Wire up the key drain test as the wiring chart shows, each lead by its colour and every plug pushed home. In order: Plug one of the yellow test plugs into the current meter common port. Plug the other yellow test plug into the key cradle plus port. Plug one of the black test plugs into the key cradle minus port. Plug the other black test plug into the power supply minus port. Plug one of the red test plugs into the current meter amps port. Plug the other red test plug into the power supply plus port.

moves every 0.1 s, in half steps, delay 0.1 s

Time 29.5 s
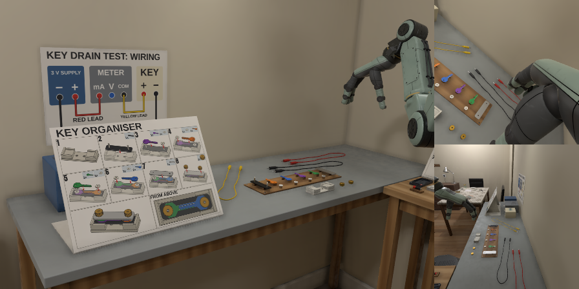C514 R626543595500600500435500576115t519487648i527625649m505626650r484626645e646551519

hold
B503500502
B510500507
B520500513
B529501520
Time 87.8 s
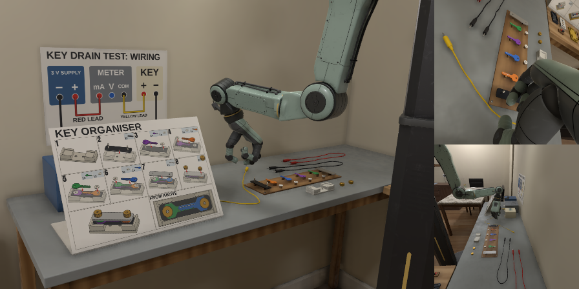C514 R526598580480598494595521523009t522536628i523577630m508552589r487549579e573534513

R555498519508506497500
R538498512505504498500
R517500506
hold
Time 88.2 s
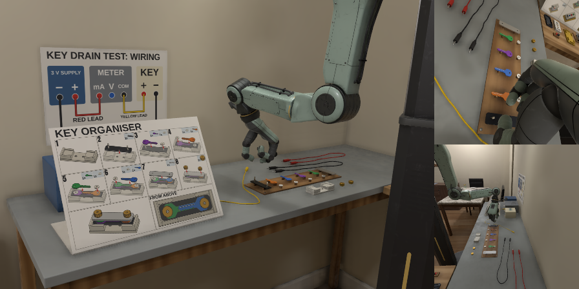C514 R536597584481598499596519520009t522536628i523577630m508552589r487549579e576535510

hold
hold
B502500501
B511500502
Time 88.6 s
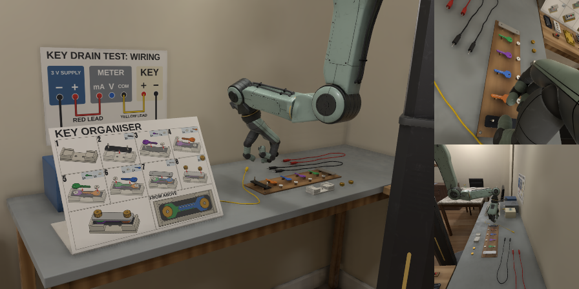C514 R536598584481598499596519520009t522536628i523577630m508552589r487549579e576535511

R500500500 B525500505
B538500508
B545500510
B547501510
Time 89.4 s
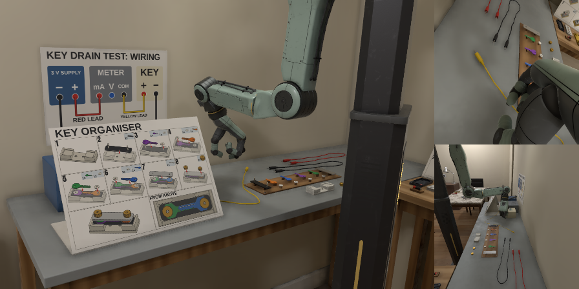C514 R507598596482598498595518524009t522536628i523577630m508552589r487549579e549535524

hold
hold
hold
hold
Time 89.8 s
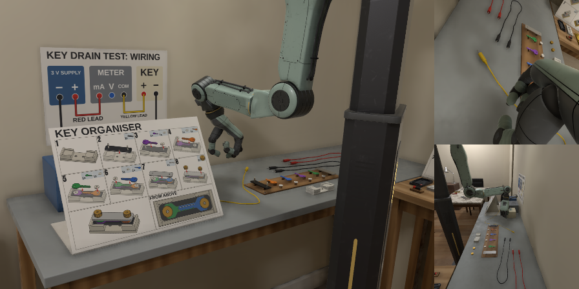C514 R507597596481598498595519524009t522536628i523577630m508552589r487549579e549535524

R508482512499504497500t500498500i500502500
R523464524498506495500
R543482544498510495500
R560514561498514493500m500500501
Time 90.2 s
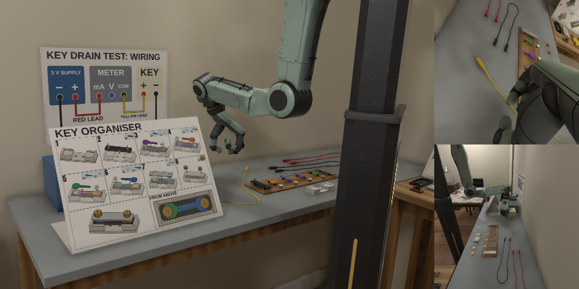C514 R512593601484599498597516519012t522534628i523579630m508552589r487549579e548534527

R566534568498514493500
R565540565500512494500
R559542554502510494500
R550542542503508497500
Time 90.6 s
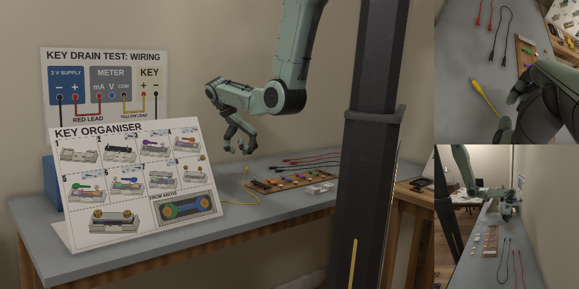C514 R525601614487599498599513511012t522534628i523579630m508552590r487549579e546534534

R531542525503506499500
R514540514
R504526506
hold
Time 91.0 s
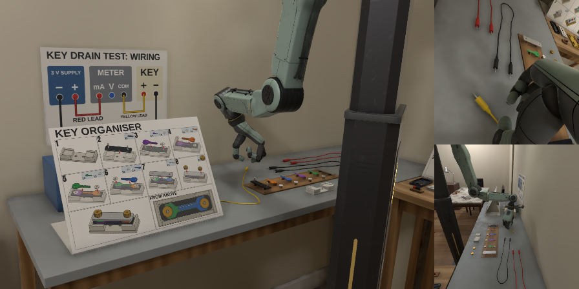C514 R531609619488599498599513507012t522534628i523579630m508552590r487549579e545533537

hold
hold
R501508520501504498500
R503516537501506498500
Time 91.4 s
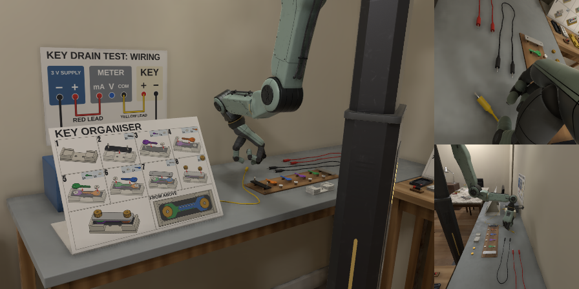C514 R531610621488599500599512506012t522534628i523579630m508552590r487549579e544533539

R502524535500504500500
R501530520500502500500
R500524506
R500516500
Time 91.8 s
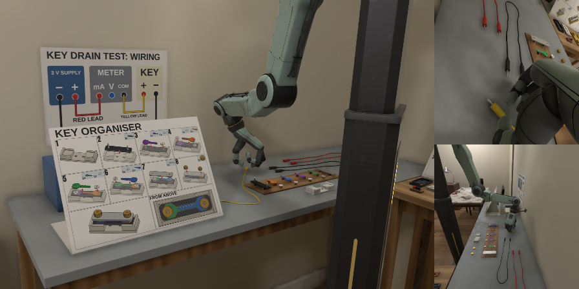C514 R531616626489599499599511504012t522534628i523579630m508552590r487549579e542531546

R500514500
R500512500
hold
hold
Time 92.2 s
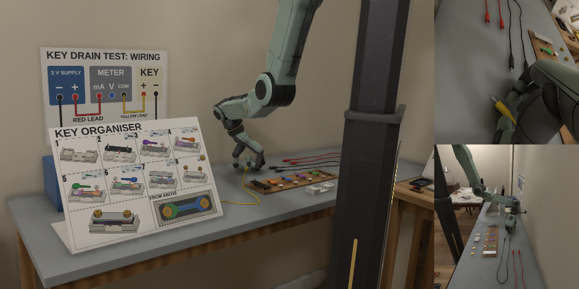C514 R532619626489599500599511504012t522534628i523579630m508552590r487549579e541531546

hold
Rt500501500i500499500
Rt500505500i500496500
hold
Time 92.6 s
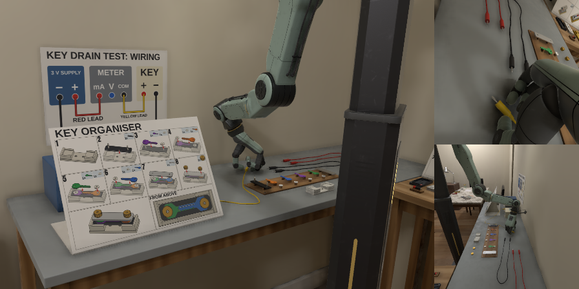C514 R531619626489599500599511504010t522535628i523578630m508552590r487549579e541531546

Ri500496500
Ri501496500
Ri501496500
Rt500501500i501496500
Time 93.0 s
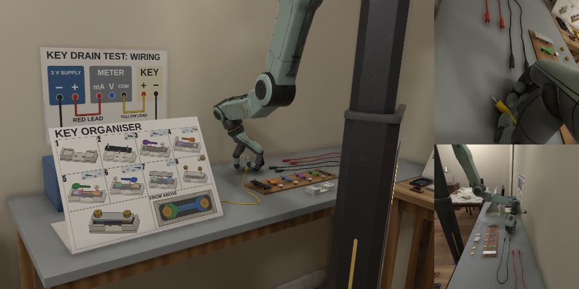C514 R531619626489599500599511504004t522539628i524573630m508552590r487549579e541531546

R500500500500502500500t500502500i500496500
Rt500503500i500496500
Rt500504500i500496500
Rt500501500i500498500
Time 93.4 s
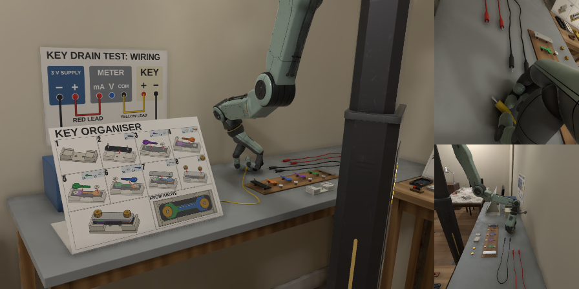C514 R531619626489599500599511503000t522541629i524569630m508552590r487549579e541530547

Rt500501499i500499499m500500499
Rt501503498i501497498m500500497r500500497
Rt501504498m500499496
Rt501505498i501495498m500500496r500500496
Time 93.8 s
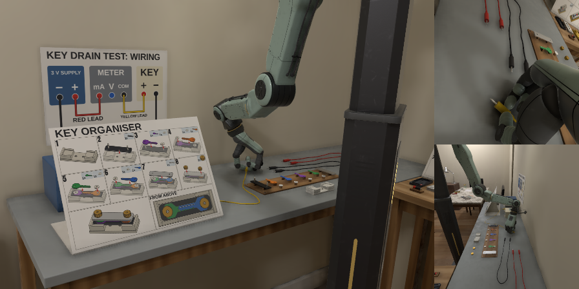C514 R531619626489599500599511503000t522542628i525568630m508552587r487549577e541530547

Rm500500496r500500497
Rm500500496r500500497
Rm500500496r500500497
Rm500500496r500500497
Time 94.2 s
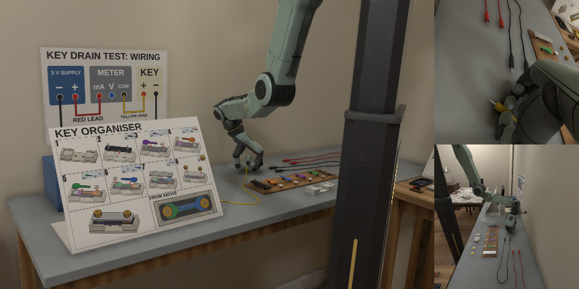C514 R532619626489599500599511503000t522542628i525567630m508552583r487549574e541530547

Rt501508497i501494497m500500496r500501497
R500494500t501509496i501492496m500501498
R500486500t501510495i501491496m500501500
R500480500t502511495m500501502r500500501
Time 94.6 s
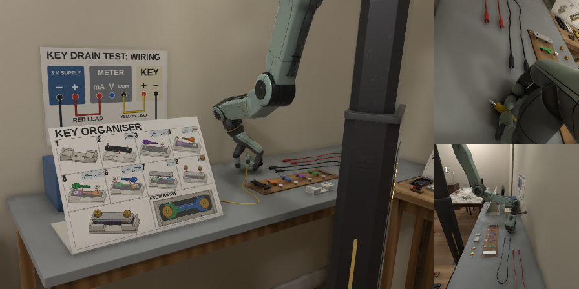C514 R531618626489599500599511503000t522542629i525567630m508552579r487550571e542531546

R501476498i502490495
R498464495t502512494i502489494
R495454490499498502500t502513494
R491454484500498506500
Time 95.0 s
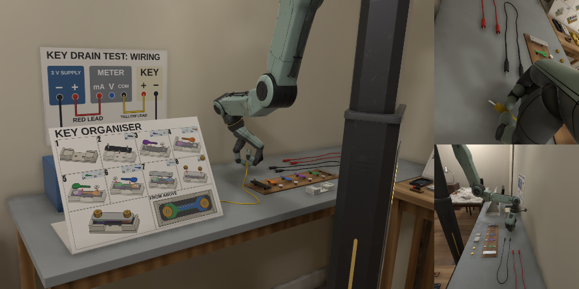C514 R531611625488599500599512504000t522542629i525567631m508553581r487550572e543532543

R485458473500498511500t502514493i502488493
R471464459499498515500
R455470449497498518500t503515492i503486492
R440484443494496521500
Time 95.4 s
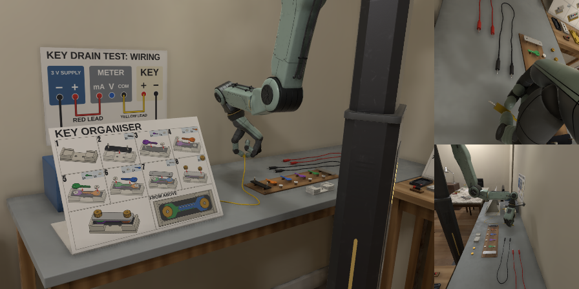C514 R526601618479598500598521505000t522542629i524567631m508553581r487550572e546534534

R432496438492496521500t503516491m500500499r500501499
R434504430492494521500t503517491i503485491
R442508421490492520500
R453506414490488520500t503518490i503484490m500500499r500500499
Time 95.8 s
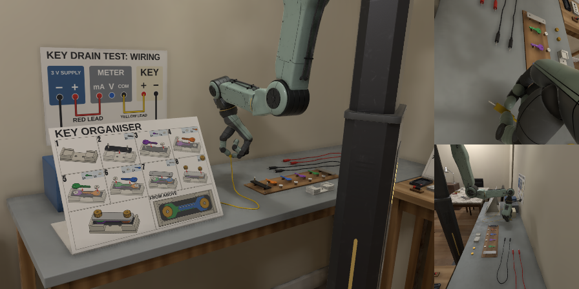C514 R511600603465594494593535508000t522543629i526567631m508553580r487551571e549535526

R462502409490486520500
R469500407490484520500
R471496406489482517500t504519489i504482489m500500499
R466496408489480517500
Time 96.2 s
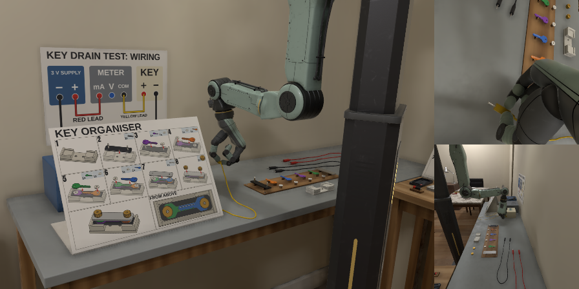C514 R502600583454588484587548515000t521543629i525567631m508553579r487550570e558535515

R459500412489480517500t504520488i504481488r500500499
R446508422492480514500
R434518437498480512500t504521487i504480487m500501499r500501499
R430524452500482511500
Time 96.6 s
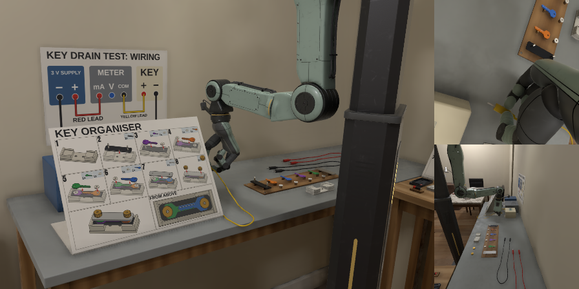C514 R492601564449582473578557525000t522543629i525567631m508553578r487551569e563534512

R434526466501484509500t504521487i504480485r500501499
R442524478502488507500
R453522484502492505500t504522486i504479484m500500499
R465518491
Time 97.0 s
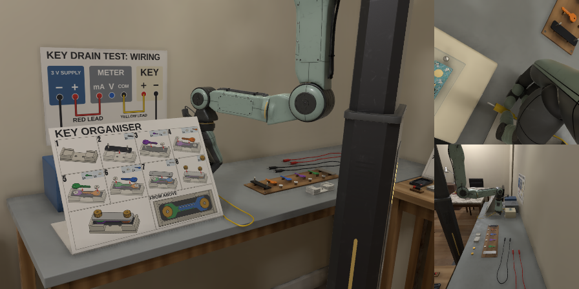C514 R478606557448580469572560534000t522543629i525567631m508554577r487552568e560535516

R474514495501496503500
R484512498
R489510500
R494504500502500501500
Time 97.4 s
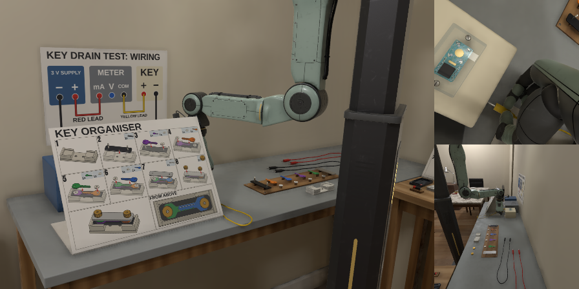C514 R473609556448579468570561537000t522543629i525567631m508554577r487552568e557535518

hold
R500500500
hold
hold
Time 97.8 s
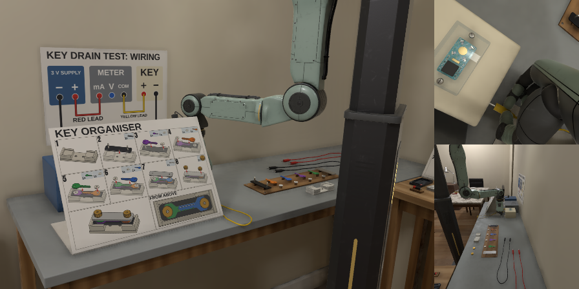C514 R472610556448579469570561537000t522543629i525567631m508554577r487552568e557535518

R499496504
R499494508502500501500
R499492508
R497496507502500501500
R495500509
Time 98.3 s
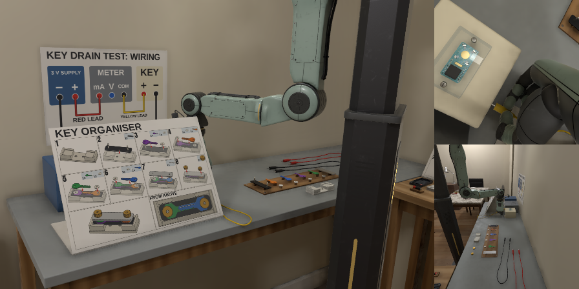C514 R472608557448580470570561538000t522543629i525567631m508554577r487552568e557535518

R492502510
R492504510
R493504508
hold
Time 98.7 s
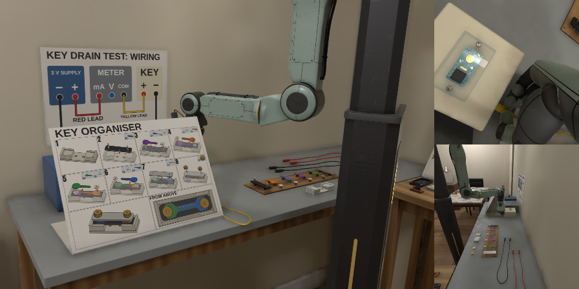C514 R471609559447580470570561538000t522544628i525567631m508554577r487552568e556535518

hold
R493502506
R489502511
R489500513
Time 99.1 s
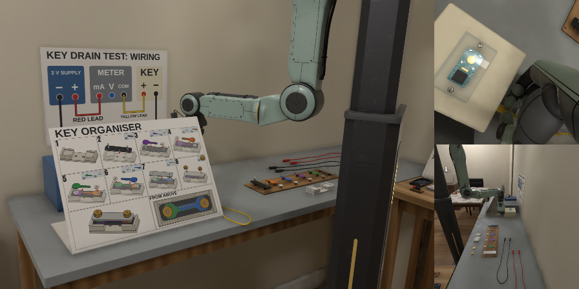C514 R471609560448580470570560538000t521544628i525567631m508554577r487552568e555535519

R488500515
R488500515t506522488i505478484m500500499r500500499
R489500513
R488498515
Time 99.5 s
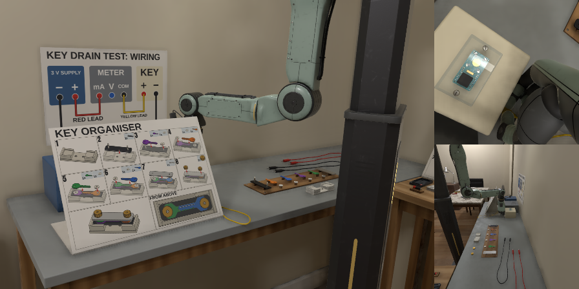C514 R470610561448580470570560538000t521544628i524567632m508554576r487552568e554535520

R486500514
R486500514t505522487
hold
hold
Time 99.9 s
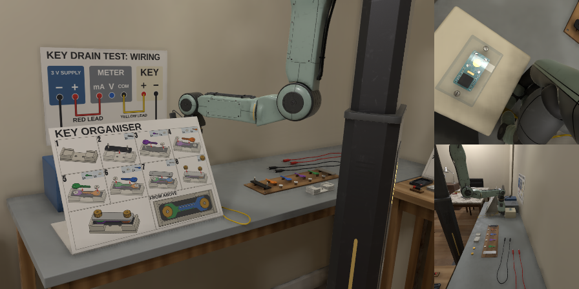C514 R470610561448580470570560538000t520544628i524567632m508554576r487552567e553535520

hold
R493500506
R500500500
R501500498
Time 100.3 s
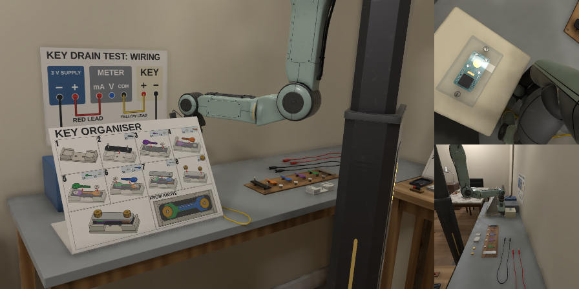C514 R470610561447580471570560538000t519544628i524567632m508554576r487552567e554535519

R501500496
hold
hold
hold
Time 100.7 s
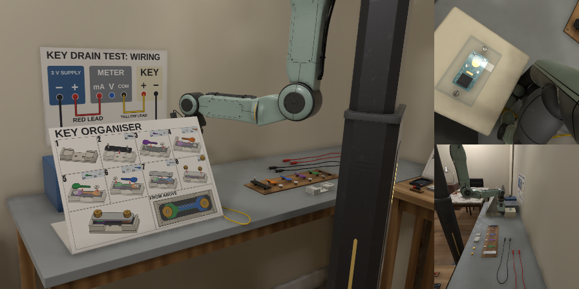C514 R470609561447580470570561538000t520544628i524567631m508554576r487552567e555535519

hold
Rt504517491i504483489
R498502499t501506497i501494497
Rt500499500i500500501
Ri500501500
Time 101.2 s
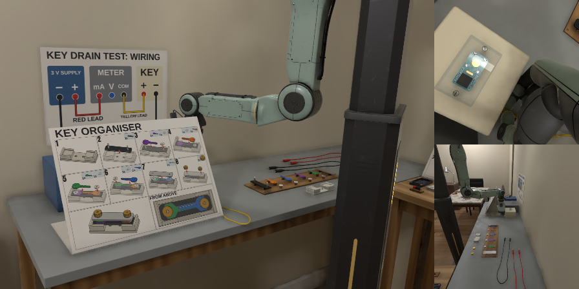C514 R470610561447580470570561538000t520543628i524567632m508554576r487552567e554535519

Rt500499500
Rt500499500i500501500
R500500500t500497500i499503500
Rt501492501i499509499m500499504r500499503
Rt502492500i499511498m500499507r500499506
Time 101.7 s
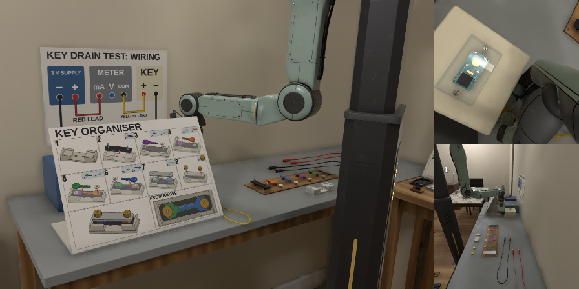C514 R470610561447580470570561538002t520541628i524570632m508554576r487552567e554535519

Rt501496500i499506499m500500507r500499506
Rt501500500i500501500m500500507r500499507
R503496503m500500507r500499506
R507490505r500498505
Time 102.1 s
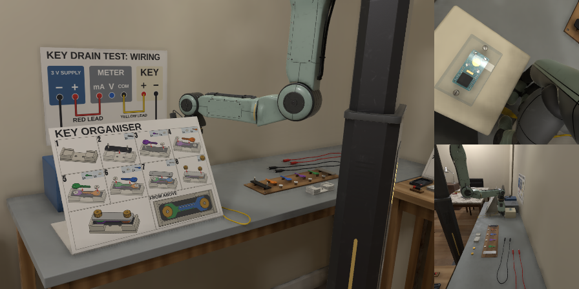C514 R470609561447580470570561538011t522536628i523577631m508553585r487550575e554535519

R509484505i500499500r500499503
R512478507500498500500m500500502
R522472508501494498500
R533468508501490496500
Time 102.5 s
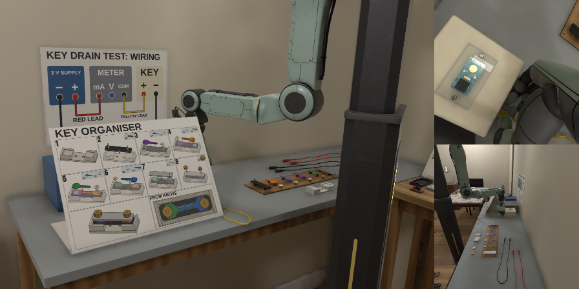C514 R473605562448580469569560539009t522536629i523577631m508553589r487549579e556535518

R549472512504484495500
R563482520504478495500
R575490533505474493500
R578492542507470492500
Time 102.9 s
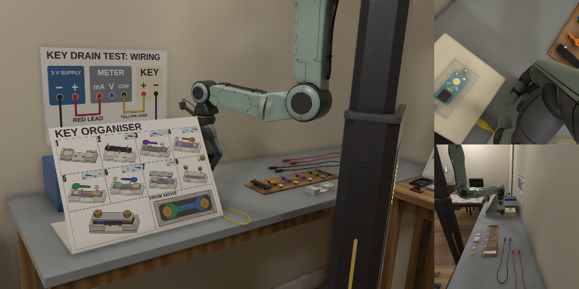C514 R485600566455582465565557550009t522536629i523576631m508553590r487549579e561534513

R575496552509468493500
R569498560511468493500
R567498566512468492500
R564498569512466492500
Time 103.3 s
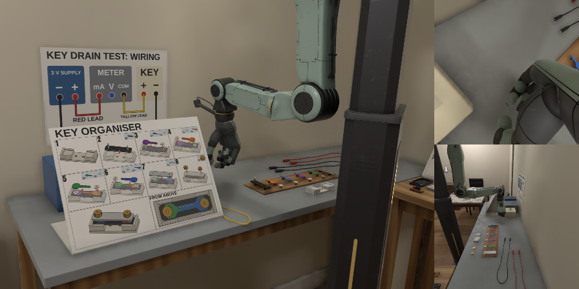C514 R502599578468586461553550568009t522536629i523576631m508553590r487549579e561534510

R561498570511466493500
R561500570513468494500
R561500570515468495500
R563498566515468495500
